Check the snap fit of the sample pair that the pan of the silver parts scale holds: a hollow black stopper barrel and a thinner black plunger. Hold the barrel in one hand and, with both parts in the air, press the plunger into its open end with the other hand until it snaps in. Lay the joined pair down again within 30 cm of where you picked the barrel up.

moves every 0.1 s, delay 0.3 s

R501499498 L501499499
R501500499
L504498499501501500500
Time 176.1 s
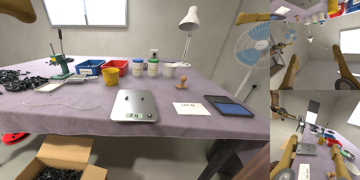C529 R572488326402507521520496598100e634451244 L465494285546508588411507546100e395440202

R501500499 L507497498502502500500
L510496498503504500500
L514494498504506500500
L517492498505508501500
L521491497507510501500
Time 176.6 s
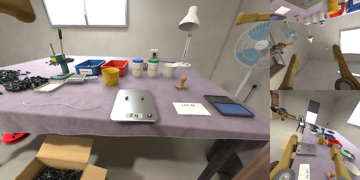C529 R572488326402507521520496598100e634451244 L466494285547507588412506547100e395440203

L524490495508512501500
L527490493509514501500
L529489492510515502500
L532489490511517503500
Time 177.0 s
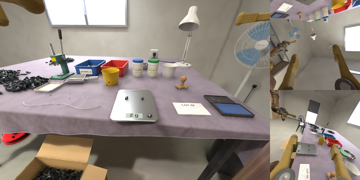C529 R572488326402507521520496598100e634451244 L471491284555502583417503555100e395442204

L533489488512518503500
L534491485513519504500e499517513
L534493483514520505500e498519513
L534495481515521506500e499520514
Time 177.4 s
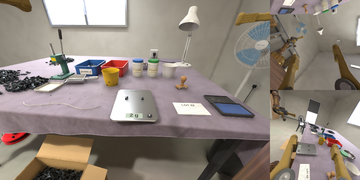C529 R572488326402507521520496598100e634451244 L480488282569495572428494569100e395445207

L533498480516521507500e499521514
L531501480518520509500e500521515
L529504480519520510500e501520515
L526507481520519511500e503519516
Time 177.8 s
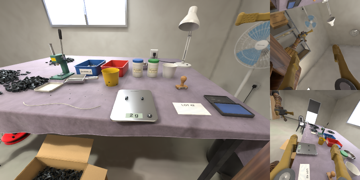C529 R572488326402507521520496598100e634451244 L490486277584489553446478581100e394450211

L523510482522518512500e503518515
L521513484524517513500e505517516
L518516486526515514500e504516514
L515518489529514515500e504516513
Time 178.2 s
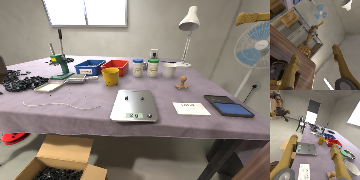C529 R572488326402507521520496598100e634451244 L499487271595491530469455584100e394458215

L512520493531513516500e503516511
L509522498533512516500e505516512
L506524502535510516500e504516510
L503524507536509516500e505517510
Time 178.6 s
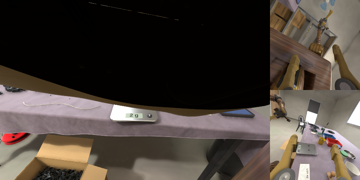C529 R572488326402507521520496598100e634451244 L504492267599500512491428569100e395464219

L500524512537507517500e503518507
L498525518537506517500e502520506
L496524524537504517500e502521506
Re502502515 L494522529537502517500e503522505
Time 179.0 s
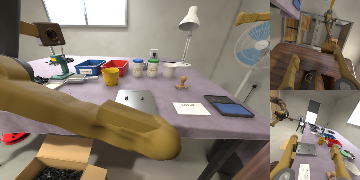C529 R572488326402507521520496598100e634451243 L506500268599515503513407536100e396469222

Re502502513 L492520534536501518500e503523505
L490517538536499518500e503522504
L488513541535498517500e504525504
L486510543534497516500e504526503
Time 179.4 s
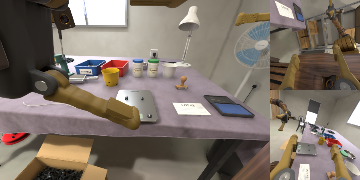C528 R573487323402507520519496598100e635450241 L506507273595531509531405494100e399473219

L484506544533496516500e504525503
L483504545532495516500e504527502
L482500544531494516500e505526503
L482497543530493515500e505527502
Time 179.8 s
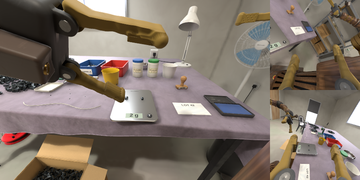C529 R572488326402507521520496598100e634451244 L500513290588542524548422460100e398479225

L481494541528493514500e506528502
L480492538526493514500e506528501
L480491535524493513500e506526501
L480491532523492512500e506523501
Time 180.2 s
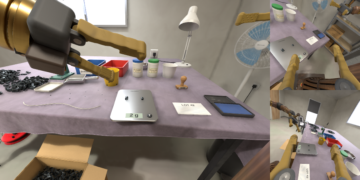C529 R572488326402507521520496598100e634452243 L494513305578544544562449440100e399484226

L481490529521493511500e506519502
L482489526519493511500e506514503
L483489523517493510500e505512502
L484489520516494509500
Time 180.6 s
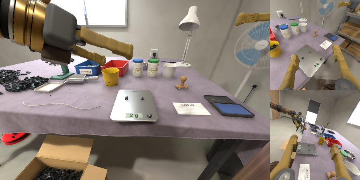C529 R572488326402507521520496598100e634452243 L487510318568540561572476435100e401491226

L486491517514494508500
L487491514512495507500
L490492511510496506500
L492493509508496505500
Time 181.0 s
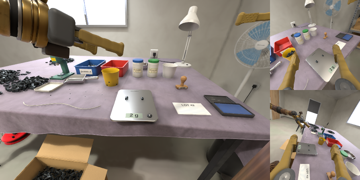C529 R572488326402507521520496598100e634452243 L480507327559533573578497438100e402495226

L494495506506497504500
L497497503504498503500
L499498501
hold
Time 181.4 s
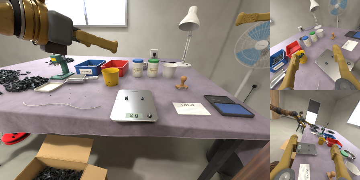C529 R572488326402507521520496598100e634452243 L475504331553528580581509443100e403497226

hold
hold
hold
hold
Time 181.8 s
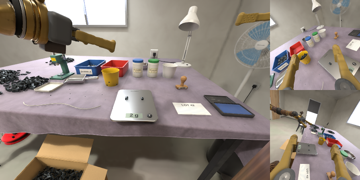C529 R572488326402507521520496598100e634452243 L474504333551527581582512444100e403498226

L504500497
L505500496
L505500495
hold
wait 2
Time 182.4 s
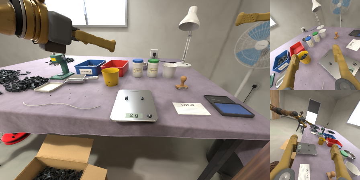C529 R572488326402507521520496598100e634452243 L474503332551527581582512444100e403498226

R492510505500499497500 L504503498
R482521511499498494500 L504507499500500501500
R469533518499497490500 L505510500
R461541522498496487460 L505512500500500500460
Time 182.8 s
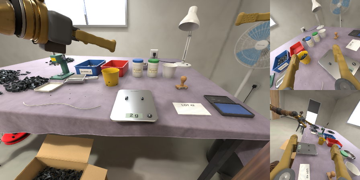C529 R572488326402508520520496598100e634452244 L474504332551527581582512444100e403498226

R455546522498496485460 L505514500500500500460
R451548520498496485460 L505515500500500500460
R449548518498495485460 L506517501
R447548515498495484460 L506517501
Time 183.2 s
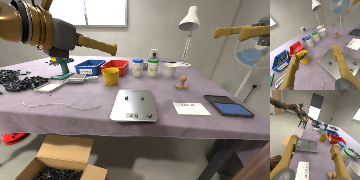C529 R560501333403520516515496599088e634453258 L475507333551527582582513444100e404501226

R446547512498495484474 L506518501
R444546508498496483500 L506517501500500501460
R445546505498496483500 L505516500500500501460
R447547503498495482500 L505514500500500500470
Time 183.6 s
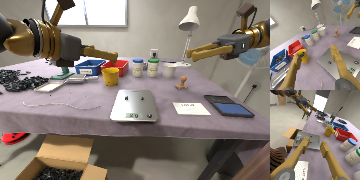C529 R542517339408537509508497600023e631456278 L476513334551527582582513445069e406504226

R452545503498495484500 L505512499
R457542504498496486500 L505510499
R464542505499498489500 L505509499
R469545505499500492500 L505508499
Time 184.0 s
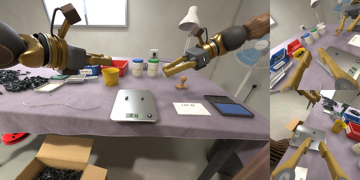C529 R524532341417555501501499600023e623461298 L476517335551527582582513445021e407507226

R475545504500501495500e475564526 L505508499
R481540502e477556519 L505508499
R486529499 L505506498
R493517498 L504504498
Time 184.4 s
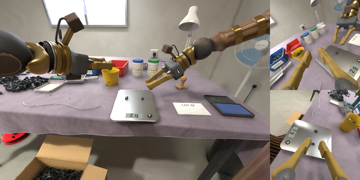C529 R512547343423564499499501600023e616477308 L477520336551527582582513445021e408509226

hold
L503501497
hold
hold
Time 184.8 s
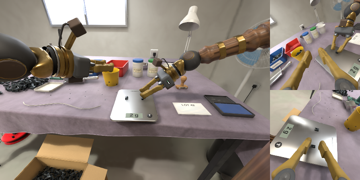C529 R508554343423564499499500600023e613484311 L477522336551527582582513445021e409509226

hold
hold
R504499499
hold
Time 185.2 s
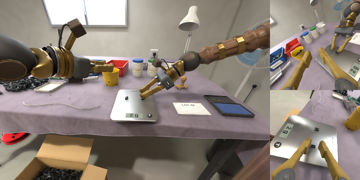C529 R508554343423564499499500600023e613484311 L477522336551527582582513445021e409510226

hold
hold
hold
R500503498500501500500
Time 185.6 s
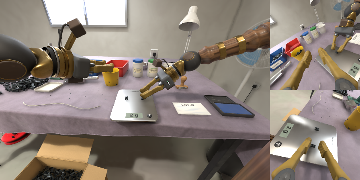C529 R508554343423564499499500600023e613484311 L477522336551527582582513445021e409510226

R498507498500502500500
R497509498
R498509498500502500500 L504500497
R500508498
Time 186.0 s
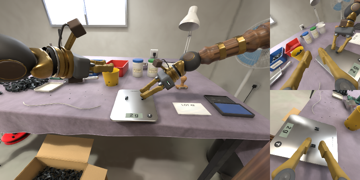C529 R508555343424564500500500600023e613484311 L477522336551527582582513445021e409510226

R501507499
hold
R502503499500500500490
R502503499500500500490
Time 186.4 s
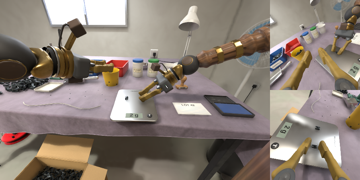C529 R507558343424564501502500600023e612486311 L477522336550527582582513445021e409510226

R502503499500500500490
R502503499500500500494
hold
hold
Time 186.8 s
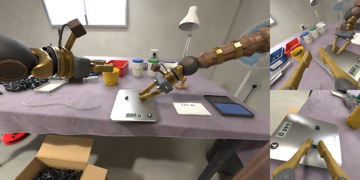C529 R507558343423564502502500600014e612486311 L477522336551527582582513445021e409510226

hold
hold
R502493499 L504502498
R501483499499500500500 L504505499
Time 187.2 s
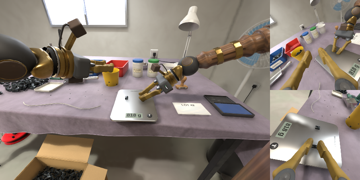C529 R507558343423564502502500600013e612486311 L477522336551527582582513445021e409510227

R498471500495502502500 L505507500
R494467501490505505500 L506508499
R490470504485507507500 L506508500
R487476505481508509500 L506509501
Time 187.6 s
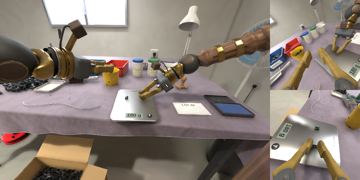C529 R507554343423564501503502600013e612484311 L477523337551527582582513445021e410510226

R485480506480509510500 L507509502
R485483506479510510500 L508508503
R486483506479510510500 L509507504
R486483506479510510500 L509506504
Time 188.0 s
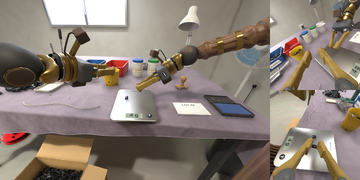C529 R502545345418557496510522597013e612484312 L478526338551527582582513445021e411511227

R486484506479510510500 L510505504
R486484505479510510500 L510504504
R486484506479510510500 L509504503
R486484506479510510500 L508503503499501500500
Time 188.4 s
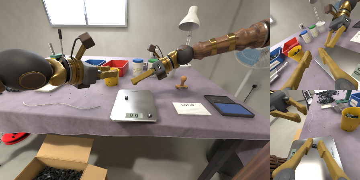C529 R497540347412546493517546587013e610487313 L480528340551527582582513445021e413512229

R486484506479510510500 L508502503
R486484506479510510500 L507501503
R487485505480509509500 L507502502
R488486505482508508500e483513509 L508502501
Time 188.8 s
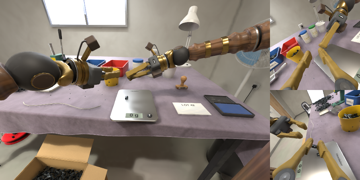C529 R492535350406534494520567571013e607490314 L481529343551527582582513444021e415511232

R491489504485507507500e483511509 L508502500
R494491503488506506500e484509509 L508501500
R497495501e487509507
hold
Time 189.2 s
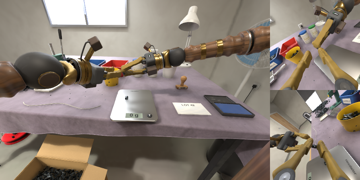C529 R487530352403524497519583553013e605493315 L483530345551527582582513444021e417511233

R501499499
hold
hold
hold
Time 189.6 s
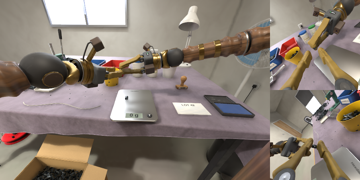C529 R485529352402521498518586547013e605493316 L483530345551527582582513444021e417511234

hold
R502500498 L504500496
hold
hold
L504500496
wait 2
L508502500
L511503504
R502500498 L513504507
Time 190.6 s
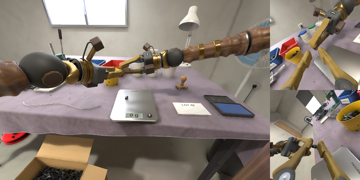C529 R485529352402521498518586547013e604493316 L483530345551527582582513444021e417510234

L512503507501500500500
L511503504
L510502502
hold
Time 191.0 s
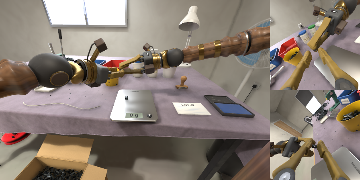C529 R485529352402521498518586547013e604493316 L485531349551527582582513444021e420510237

L507501497
hold
hold
L505500495
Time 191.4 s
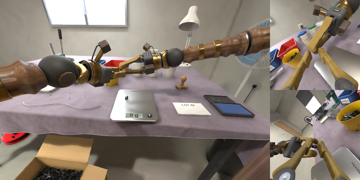C529 R485529352402521498518586547013e604493316 L486532350551527582582513445021e422510238

L505500495499501500479
hold
hold
hold
R502499498
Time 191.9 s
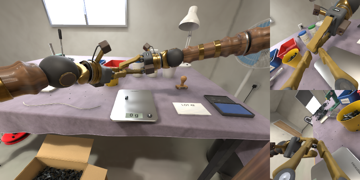C529 R485529352402521498518586547013e604493316 L486532350551527582582513445018e422510238

hold
hold
hold
R502499498500500500510
R502500498500500500508
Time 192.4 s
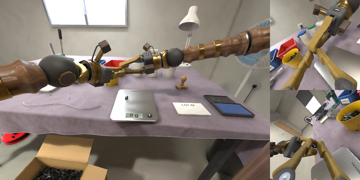C529 R485529352402521498518586547014e604493316 L486532350551527582582513444010e422509238

hold
hold
hold
hold
hold
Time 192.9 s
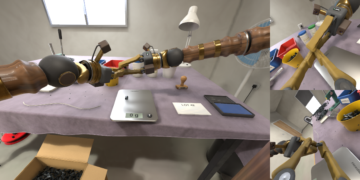C529 R485529352402522498518586547022e604493316 L486532351551527582582513444000e422509238

R502500498 L502501490
L498502485
L492500478500500500500
L488496471
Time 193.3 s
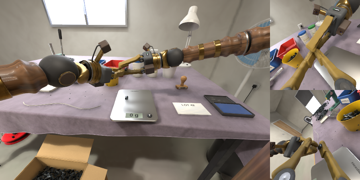C529 R485529352402522498518586547022e604493316 L486532350551527582582513444000e422509238

R502499498 L482490461
R502499498500500500485 L476484453500500500521
L473481449
L474480450
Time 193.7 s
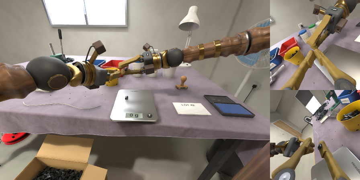C529 R485529352402522498518586547022e604493316 L482531344550527582582513445000e416512231

R503501498499500499500 L479482457
R505502497497499498500 L485486465
R506504495494498497500 L492491477
R509507494491496496500
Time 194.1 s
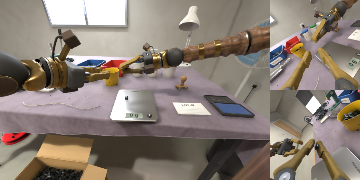C529 R485529352402522498518586547003e604493316 L472525329550527582583514446021e404512217

R517514490491493493500
R526522487491490491500
R535529483494487489500
R539532481497484489500
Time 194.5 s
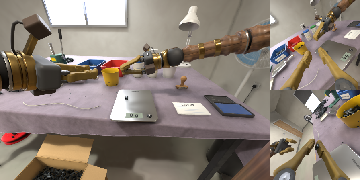C529 R487531351403525493520589541003e605491316 L468523323550527582583513445021e400511213

R538532482500482489500
R533529484502481489500
R526524487503481490500
R519519490504481491500
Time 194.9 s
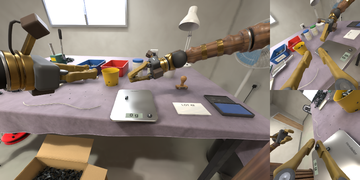C529 R497540346409536477525589539003e606489316 L468523322550527582583513445021e400511213

R512514494505481491500e473517514
R507510496506481492500
R503508498507481492500
R502507499508481493500
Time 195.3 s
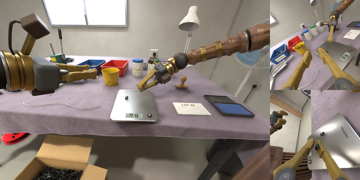C529 R506548342421546460525584547003e603490318 L468523322550527582583513445021e400511213

R502506499508481493500
R502505499508481493500
R502505498509481494500
R501504499510482494500
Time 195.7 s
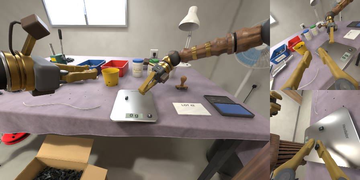C529 R507552342435556448521578559003e597493321 L468523323550527582583513445021e400511213

R502504499511482494500
R502504499511482495500
R501503499511482495500e468508511
R501503499511483496500
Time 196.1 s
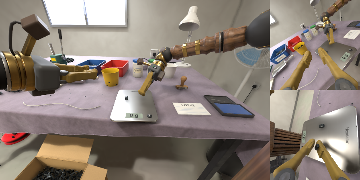C529 R507554342451566442512570570003e590493325 L468523322550527582583513445021e400511212

R501503499512483496500
R502502499512483497500
R502502499513483498500
R501502500513483498500
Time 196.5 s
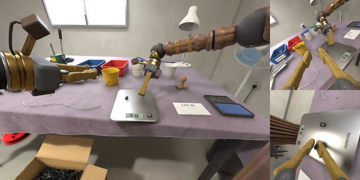C529 R507555342467575443501561580003e585493327 L468523323550527582583513445021e400511213

R501502500513483499500
R501501499513483499500
R501501499512485499497
R501501499510487499505
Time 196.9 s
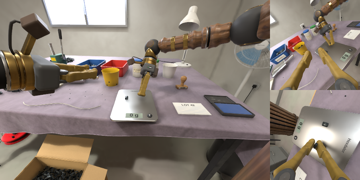C529 R507556342480584449486549586003e583491328 L468522322550527582583513445021e400511213

R501501499508489499500
R501500499506492500500
R501499499504495500500
hold
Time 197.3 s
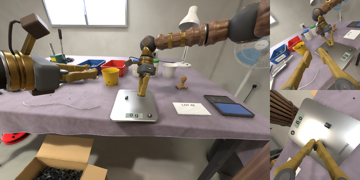C529 R507556342489590458471537588003e581490329 L468522322550527582583513445021e400511213

hold
hold
hold
hold
